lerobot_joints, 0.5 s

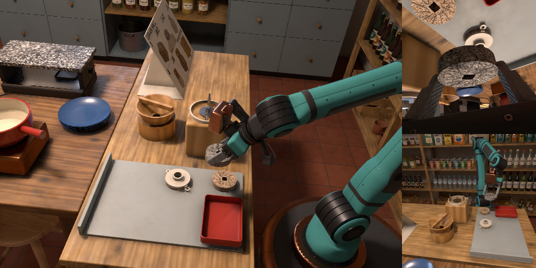R joints -35 -25 129 -31 51 56, 468 174 170, 60 -8 -80, 12 99 -1, 74. Camera 289 908 860, 23 -73 -64, -94 -35 5
{"j1.pos": -34.9, "j2.pos": -24.9, "j3.pos": 128.9, "j4.pos": -31.4, "j5.pos": 51.4, "j6.pos": 56.4, "grip.pos": 67}

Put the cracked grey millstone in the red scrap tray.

{"j1.pos": -46.8, "j2.pos": -23.3, "j3.pos": 136.6, "j4.pos": -31.1, "j5.pos": 39.2, "j6.pos": 53.1, "grip.pos": 58}
